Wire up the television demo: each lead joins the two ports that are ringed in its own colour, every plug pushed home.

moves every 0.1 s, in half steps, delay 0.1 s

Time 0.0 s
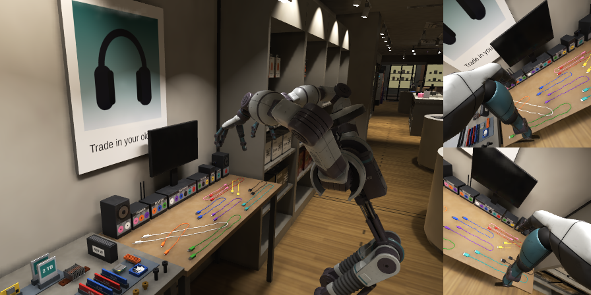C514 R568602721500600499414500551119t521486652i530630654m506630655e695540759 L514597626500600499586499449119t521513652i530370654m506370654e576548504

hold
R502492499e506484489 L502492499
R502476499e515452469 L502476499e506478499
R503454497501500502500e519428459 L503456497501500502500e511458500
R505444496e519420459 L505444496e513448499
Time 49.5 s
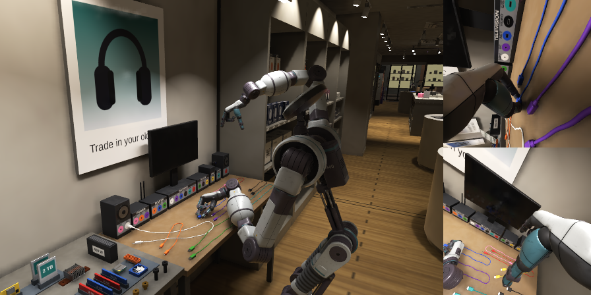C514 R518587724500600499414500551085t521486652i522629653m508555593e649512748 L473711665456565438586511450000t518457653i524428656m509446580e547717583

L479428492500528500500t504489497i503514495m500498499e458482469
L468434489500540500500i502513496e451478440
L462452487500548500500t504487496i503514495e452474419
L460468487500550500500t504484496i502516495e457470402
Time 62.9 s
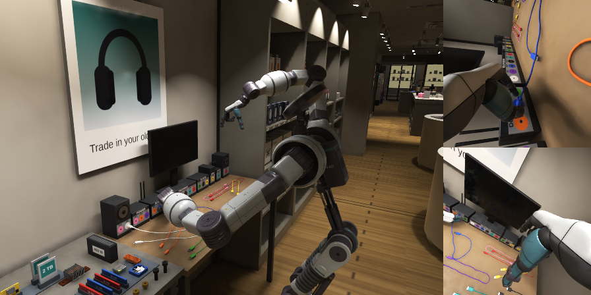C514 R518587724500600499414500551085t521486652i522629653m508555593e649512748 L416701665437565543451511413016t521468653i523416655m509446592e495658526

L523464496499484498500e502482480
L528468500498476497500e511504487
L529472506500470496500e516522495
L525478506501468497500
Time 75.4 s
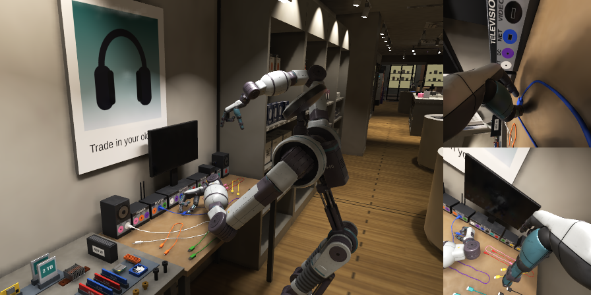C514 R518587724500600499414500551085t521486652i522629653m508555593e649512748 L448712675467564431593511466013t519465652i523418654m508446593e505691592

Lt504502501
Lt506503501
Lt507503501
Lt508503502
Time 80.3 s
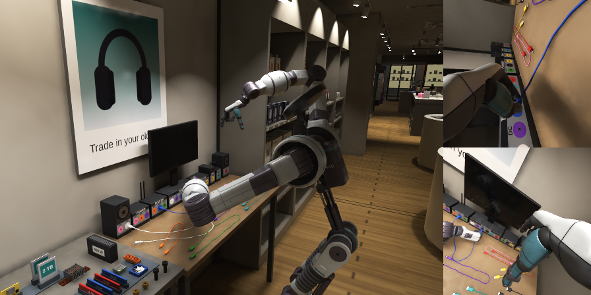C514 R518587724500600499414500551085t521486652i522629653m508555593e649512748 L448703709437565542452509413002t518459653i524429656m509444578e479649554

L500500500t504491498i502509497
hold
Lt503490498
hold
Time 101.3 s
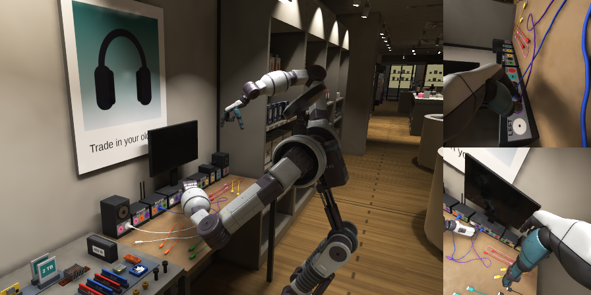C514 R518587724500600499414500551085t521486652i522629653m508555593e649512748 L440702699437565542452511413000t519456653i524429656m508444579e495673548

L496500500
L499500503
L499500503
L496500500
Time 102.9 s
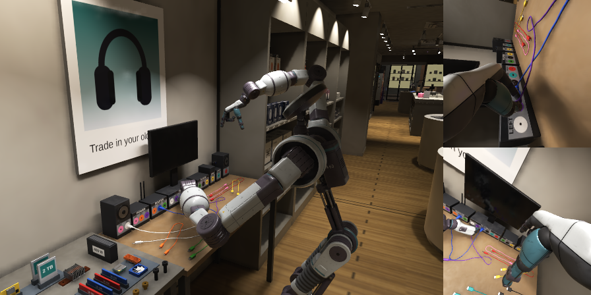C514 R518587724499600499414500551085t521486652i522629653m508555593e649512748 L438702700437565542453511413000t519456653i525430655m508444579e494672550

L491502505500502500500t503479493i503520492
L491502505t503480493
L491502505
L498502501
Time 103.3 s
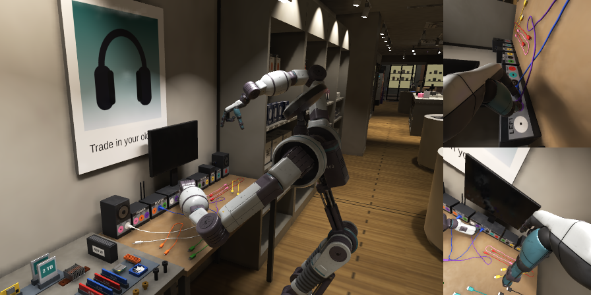C514 R518587724499600499414500551085t521486652i522629653m508555593e649512748 L438702700438566542452511413000t519455653i526430655m508444579e493672550

L501502502
hold
hold
hold
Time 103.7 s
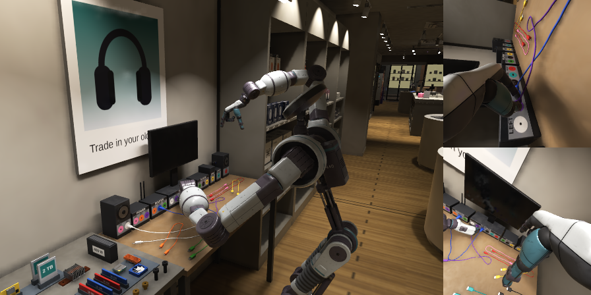C514 R518587724500600499414500551085t521486652i522629653m508555593e649512748 L438702700438566542452511413000t518455653i526430655m508444579e493672550

hold
hold
hold
L498502504500498500500t505472489i504528488
L495502507t505470488i504530487
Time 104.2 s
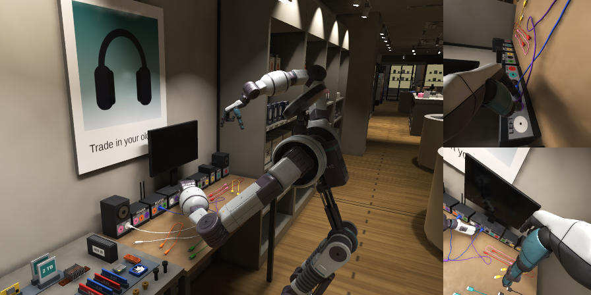C514 R518587724500600499414500551085t521486652i522629653m508555593e649512748 L438702700437565542452511413000t518455653i526430655m508444579e493672550

L491502508
L486502508500502500500i505530486
L483504510500504500500
L483504510500504500500
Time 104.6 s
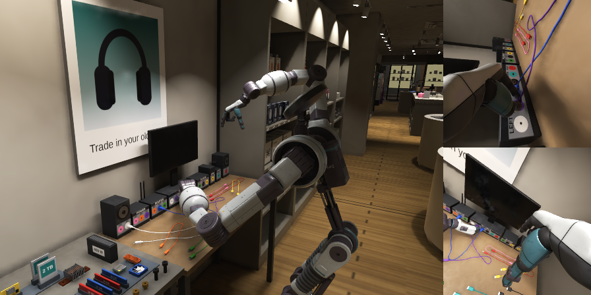C514 R518587723499600499414500551085t521486652i522629653m508555593e649512748 L437702700437566542452511413000t518454653i526430655m508444579e493672550

L483504510500504500500
L479504512500504500500t506471488i505531486
L481504511
L487504510501496502500
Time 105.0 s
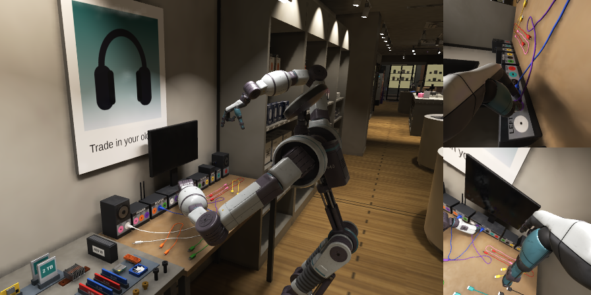C514 R519586723499600500414500551085t521486652i522629653m508555593e649512748 L436702701439566543450510414000t519455652i525430655m508444579e492671551

L496504505500498500500
hold
hold
hold
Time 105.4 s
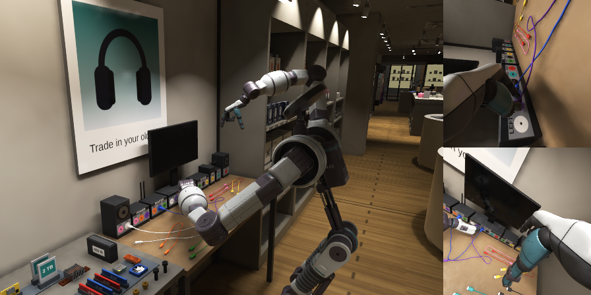C514 R518587724499600499414500551085t521486652i522629653m508555593e649512748 L437702701438566543451510413000t519455652i525430655m508444579e492671551

hold
hold
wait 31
L498502501
hold
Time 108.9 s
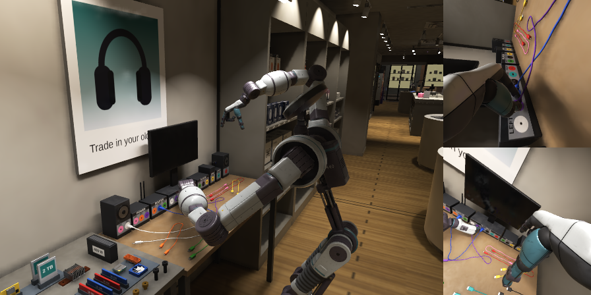C514 R518587724499600499414500551085t521486652i522629653m508555593e649512748 L437702701438566543451510413000t519455652i525430655m508444579e492671551

hold
hold
L500500500t507471488
hold
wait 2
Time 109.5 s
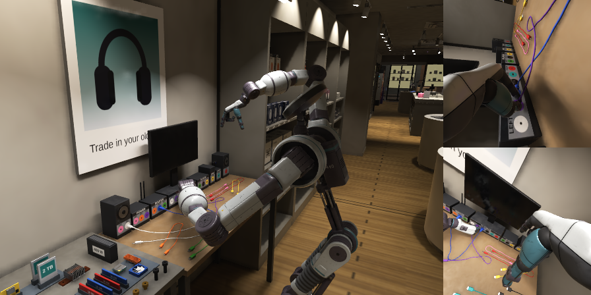C514 R518587724500600499414500551085t521486652i522629653m508555593e649512748 L437702700438566543451510413000t518455652i525430655m508444579e492671550

Lt507474490i504528487
L498500504500498500500t503488496i502513495
L496502505t500501500i499500500
L496502505i499499500
hold
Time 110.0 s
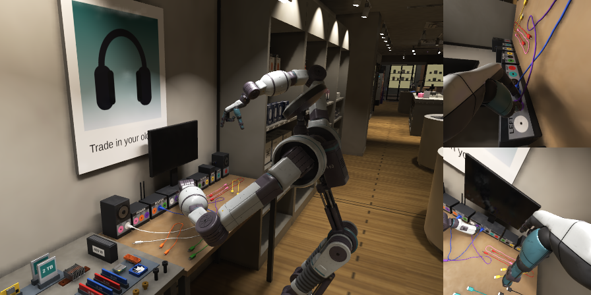C514 R518587724499600499414500551085t521486652i522629653m508555593e649512748 L437702701438566542452510413000t519456652i526430656m508444579e492671551

Lt500500499i500499500
Lt500501500i500498500
Lt500505500i499494499m500500502
Lt502510501i499490499m500499505
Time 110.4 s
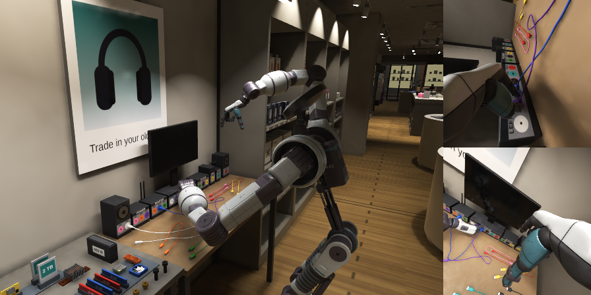C514 R518587724500600499414500551085t521486652i522629653m508555593e649512748 L436703701438566542452510413001t518458652i525428656m508444579e492671551

Lt503513500i498489499m500501505
Lt503507500i499493500m500501509
Lt501502500i499497500m500501506
Lm500499505
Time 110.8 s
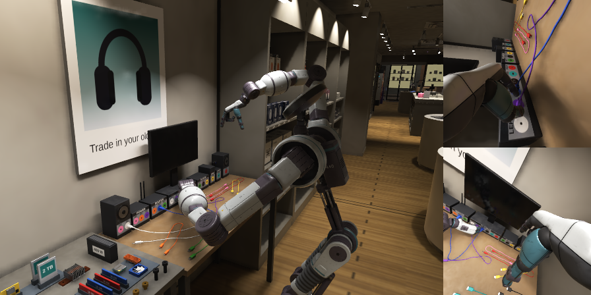C514 R518587724500600499414500551085t521486652i522629653m508555593e649512748 L436703701438566542452510413018t521469653i523417655m508446587e492671551

Lm500500503
L500498500t500499500m500500503
L509486495500494500500
L521466488500488500500m500500502
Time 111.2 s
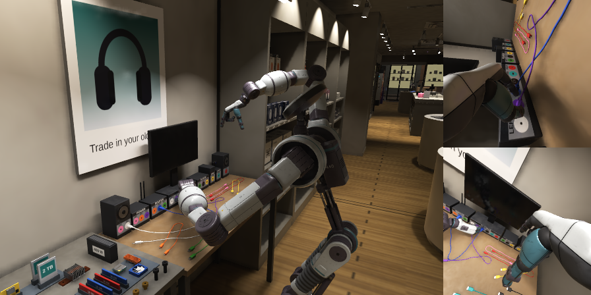C514 R518587724500600499414500551085t521486652i522629653m508555593e649512748 L436702701438566542452510413017t521468653i523416655m509445591e492671551

L538458482498478497500
L550456475499464494500
L557466471499452491500
L555476470499446491500
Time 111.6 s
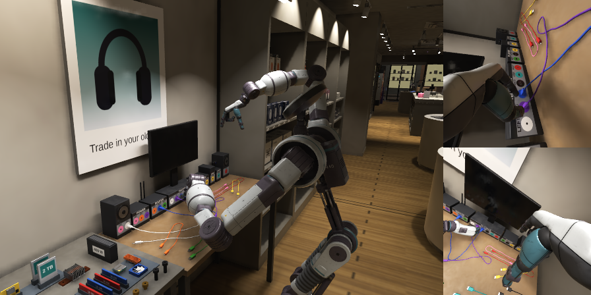C514 R518587724500600499414500551085t521486652i522629653m508555593e649512748 L445694696433568529470511405016t521468653i523416655m509445592e497677550

L553484471499444491500
L551488472499444491500
L551492472499444491500
L549494473499444491500
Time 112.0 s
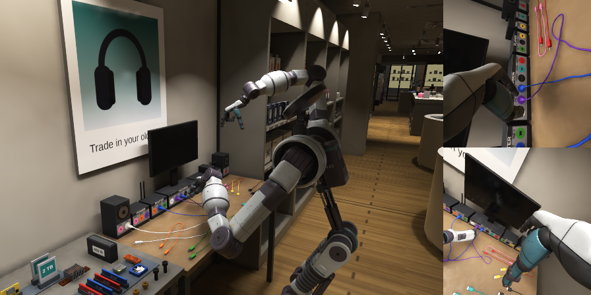C514 R518587724500600499414500551085t521486652i522629653m508555593e649512748 L456691689432573502510512401016t521468653i523416655m509445592e508692558

L550496475502444492500
L550498475502446492500
L550502475502446492500
L548502474502446492500
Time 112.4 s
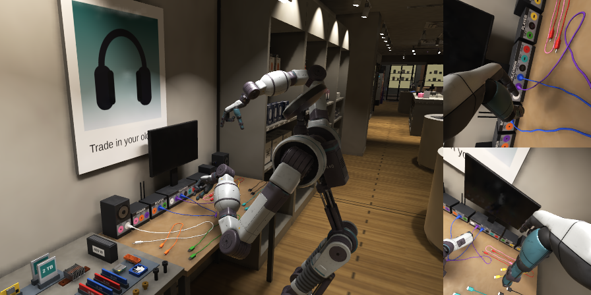C514 R518587724500600499414500551085t521486652i522629653m508555593e649512748 L467690683441578478548512413016t521468653i523416655m509445592e519702571

L547504477502446492500e535524572
L546502475502446492500e543524574
L546504475505446493500e553526575
L546504475505446493500e564526574
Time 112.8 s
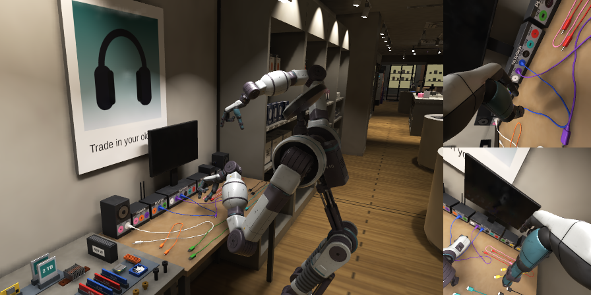C514 R518587724500600499414500551085t521486652i522629653m508555593e649512748 L478690676460582460581511442016t521468653i523416655m509445592e532710589

L545506474504448495500e601534585
L541506476504450495500e636538597
L541512476502454496500e640528592
L535510477502458499500e616514576
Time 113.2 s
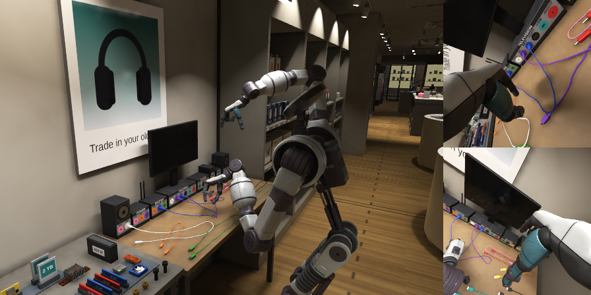C514 R518587724500600499414500551085t521486652i522629653m508555593e649512748 L488691670479586454596510475016t521468653i523416655m509445592e557717607

L530512480502464499500e590504554
L523516484502472499500e562502535
L516514491500482500500e540500521
hold
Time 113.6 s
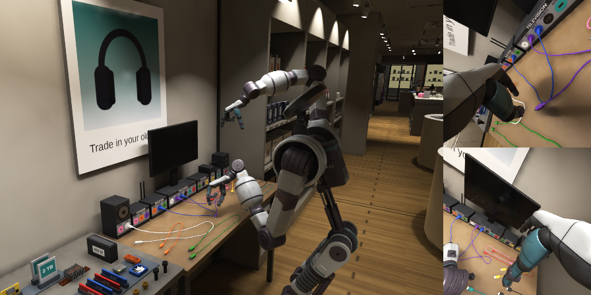C514 R518587724500600499414500551085t521486652i522629653m508555593e649512748 L493693666489587453599510496016t521468653i523416655m509445592e570718615

hold
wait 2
L500500500
hold
hold
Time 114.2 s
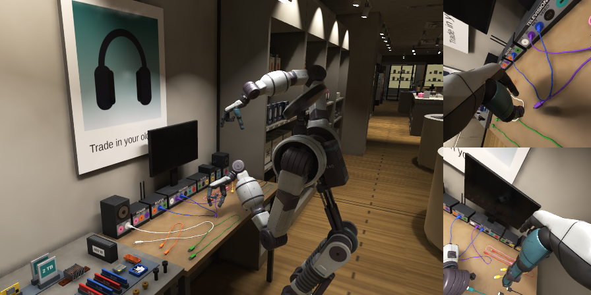C514 R518587724500600499414500551085t521486652i522629653m508555593e649512748 L494694666489587452599510497016t521468653i523416655m509445592e572718616

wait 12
L503512505491502501500t500498500i500502500
L505528509485504502500i500503500
L505540513480506502500t501488497i501512497m500500498e488506475
L505546513478508501500t500499500i500502500m500500501e482506469
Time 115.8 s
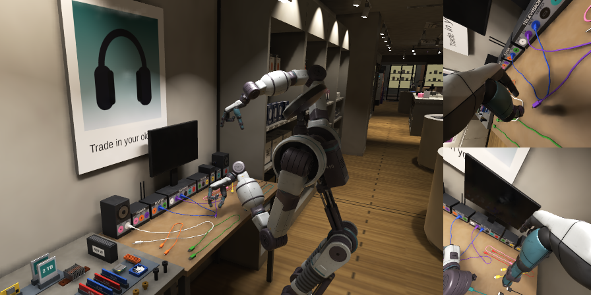C514 R518587724500600499414500551085t521486652i522629653m508555593e649512748 L494697667488584447599511495015t521466653i523418655m509445592e572718615

L503548510485506502500t501495499i501505499m500501500e485506470
L500546504494502501500t501488497i502512497m500500497e490506471
L501538502497500499500t500503501i500498501m500500501e491504477
L500530500i499494502e493502481
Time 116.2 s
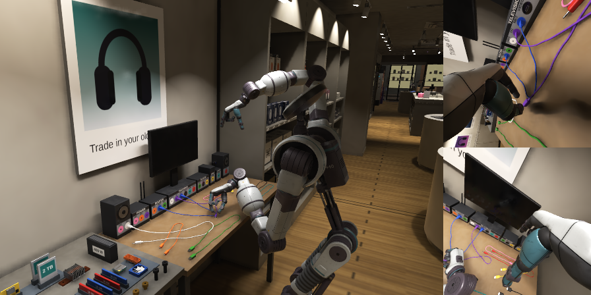C514 R518587724500600499414500551085t521486652i522629653m508555593e649512748 L495706669485577438599511490003t522459652i524426653m509446592e569720608

L500522500t499509503e495502484
L500516500e497502488
L500512500t501502501
Lt503503501
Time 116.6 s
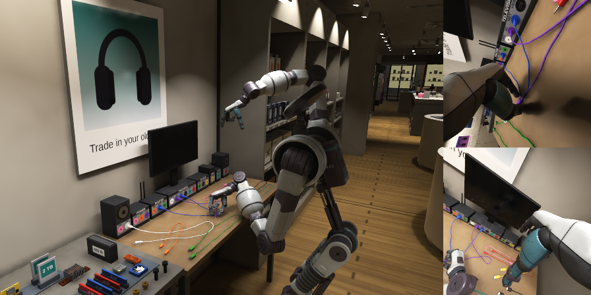C514 R518587724499600499414500551085t521486652i522629653m508555593e649512748 L495711669485577438599511490008t519462653i523420655m509446593e567720605

Lt504504501
Lt506505501
Lt506506501i500500499
Lt505502501i500503499
Lt504498501i501505500
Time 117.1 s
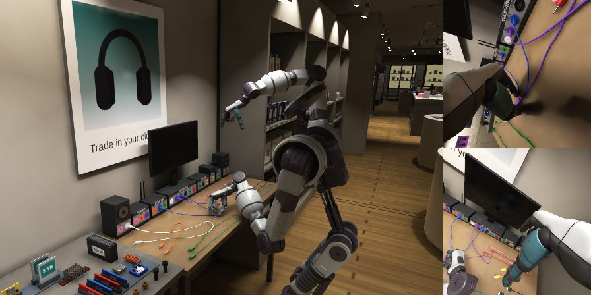C514 R518587724500600499414500551085t521486652i522629653m508555593e649512748 L495711669486577438599510490009t518462652i523420655m509446593e567720606

Li500504500
Lt503498501i500504500
Lt504496501i501506500
hold
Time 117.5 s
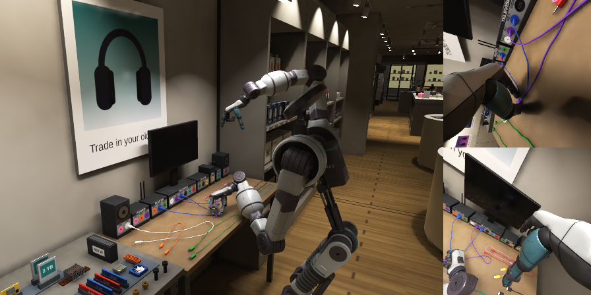C514 R518587724499600499414500551085t521486652i522629653m508555593e649512748 L495711669486577438599510490005t517460653i523423655m509446593e567720606

Lt504495501i501506500
Lt504493500i500502499
Lt504492500
Lt504492499
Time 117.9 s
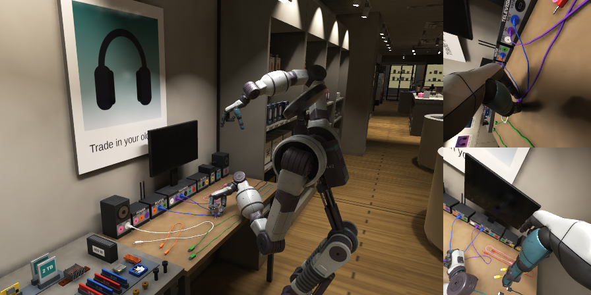C514 R518587724499600499414500551085t521486652i522629653m508555593e649512748 L495711669485577438599511490001t517457654i524425656m509446593e567720606

Lt504494498i501508498m500500499
Lt505490497i502514497m500500496
Lt505485494i503519494
Lt505484495i503520494m500500496
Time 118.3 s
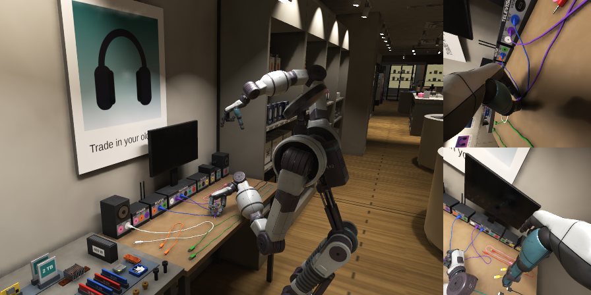C514 R518587724499600499414500551085t521486652i522629653m508555593e649512748 L495711669485577438599511490000t518453653i524426655m509446590e567720605

Lm500500496
Lm500500496
Lt505484495m500500496
Li503519493m500500496
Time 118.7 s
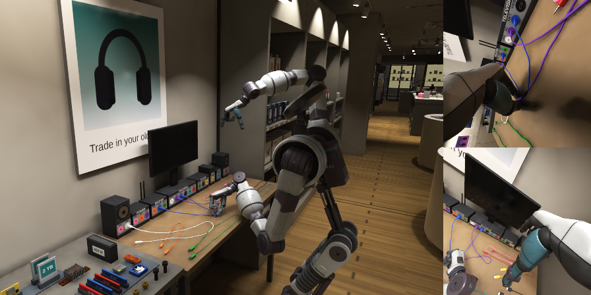C514 R518587724499600499414500551085t521486652i522629653m508555593e649512748 L495711669485577438599512490000t518453653i524427656m509445586e567720605

hold
Lm500500496
L501504497
L500488496499502498500m500500497
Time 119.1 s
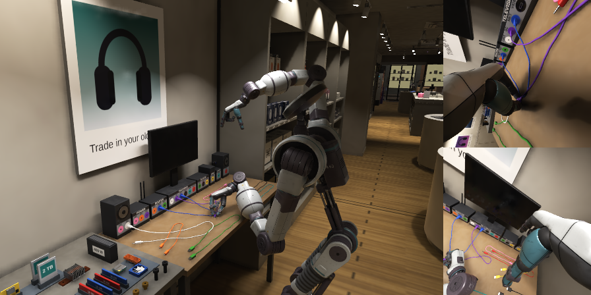C514 R518587724500600499414500551085t521486652i522629653m508555593e649512748 L495711669485577438599512490000t518453653i524427655m509445581e567720605

L494466494500506500500m500499497
L479444487502518499500t504485495i503516494
L462434478502532499500t504490497i502511497e477500481
L446444471500542500500t504491497i502510497
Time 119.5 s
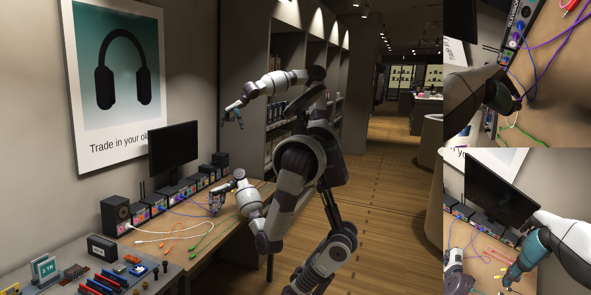C514 R518587724499600499414500551085t521486652i522629653m508555593e649512748 L491703667479577440597511480000t519454653i524428655m509444579e564720604

L439458466500548500500t504489497i502512497
L435470464500550500500t503487496i502514496
L435478464500552500500t503485496i502515495
L435486464501552502500t503483495i502516494e455490392
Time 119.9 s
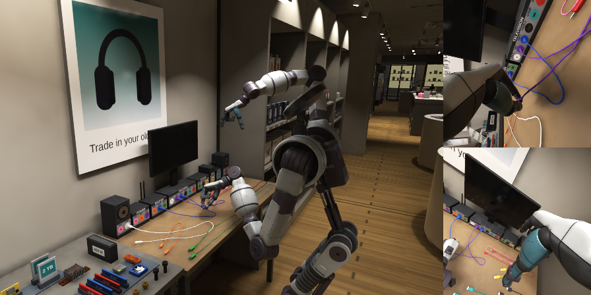C514 R518587724499600499414500551085t521486652i522629653m508555593e649512748 L478694661460577450585510448000t520455653i525428656m509444578e557720592

L435490464501552502500t503482494i502518493
L435494464501552502500
L434496462500554500500i503517494
L432498463500554500500
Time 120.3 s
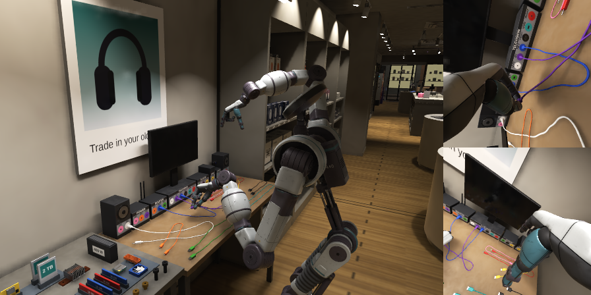C514 R518587724499600499414500551085t521486652i522629653m508555593e649512748 L463692654444577468559510420000t519455653i524429655m509444578e547717570

L430500464502552499500
L429502465502552499500
L429504465502554499500
L424506466502554499500
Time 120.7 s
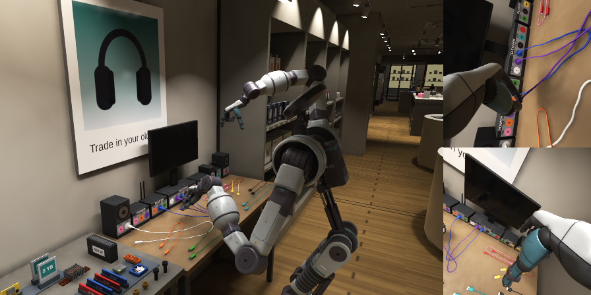C514 R518587724499600499414500551085t521486652i522629653m508555593e649512748 L447692647437577494520509402000t519454653i525429655m509444578e533702538

L422506467502554499500
L417508470502554499500
L414512472502552499500e437414449
L409516475501550497500e441438486
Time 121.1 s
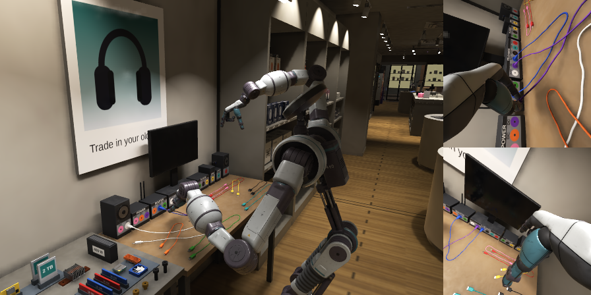C514 R518587724499600499414500551085t521486652i522629653m508555593e649512748 L432693642438577516486509401000t519454653i525429655m509444578e522687522

L407520480501546497500e443462522
L414522492502538499500
L429526502502528499500
L449524509500516500500
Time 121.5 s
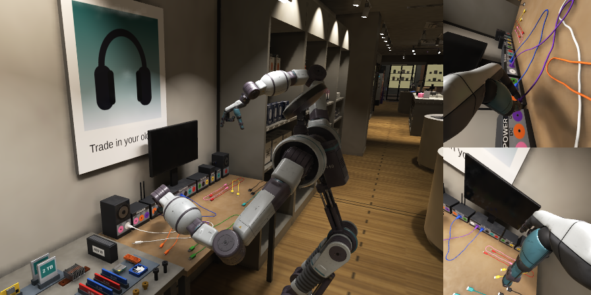C514 R518587724500600499414500551085t521486652i522629653m508555593e649511748 L412698640448578536455511411000t519454653i525429655m509444578e508677528

L467516510498506501500
L482510506498502501500t504484495i502515495
Lt504486496i502513496
L500500500t503491497i500509497
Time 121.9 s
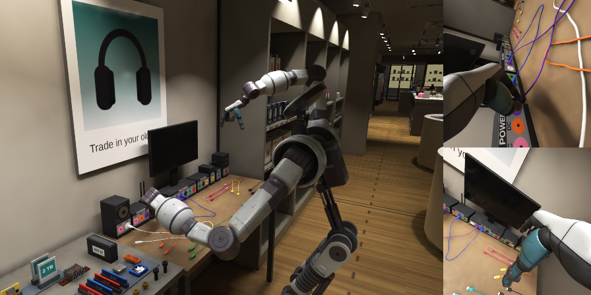C514 R518587724500600499414500551085t521486652i522629653m508555593e649512748 L407701641449578537452511413000t519454653i525428655m509444578e506678533

Li500509497
hold
hold
hold
L500500500500498500500t503489497
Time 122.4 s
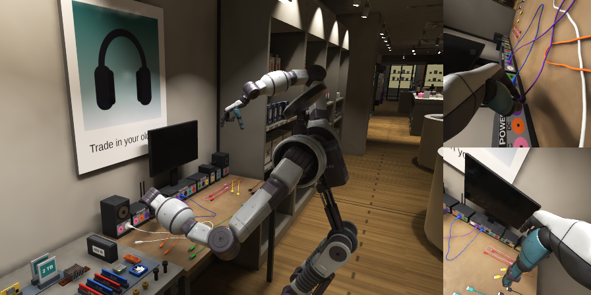C514 R518587724500600499414500551085t521486652i522629653m508555593e649512748 L407701641449578537452510413000t519455653i524428655m509444578e506678533

L496502498500496500500i502510497
L494502497499494498500
L492502498499494498500
L493502500500494500500
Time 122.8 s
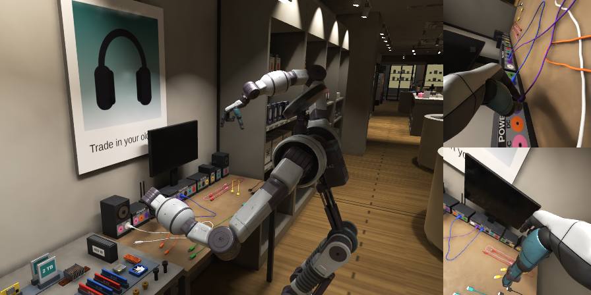C514 R518587724500600499414500551085t521486652i522629653m508555593e649512748 L406701641448578535456510411000t520455653i525428655m509444578e506678533

L496502500
L497500502
L496500500
L496500498
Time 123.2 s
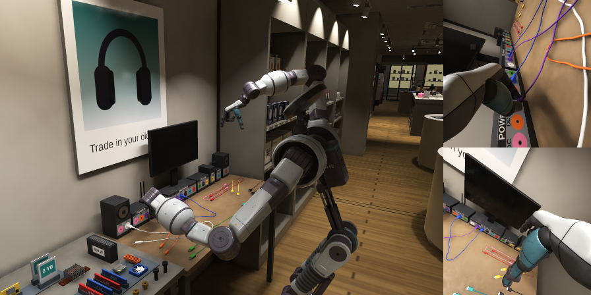C514 R518587724500600499414500551085t521486652i522629653m508555593e649512748 L405701641447578534457510410000t520455653i525428655m509444578e506678533

L498500501
L498500504
L497502502
Lt501488497
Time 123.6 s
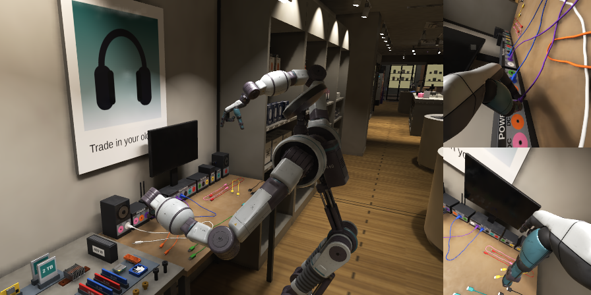C514 R518587724500600499414500551085t521486652i522629653m508555593e649512748 L405701641447578534457510410000t520455653i525428655m509444578e505678534

L497500502t501486496i501513496
Lt502484495i502515495
L494502501t502483495i502517494
L493502500t502481494i503519493
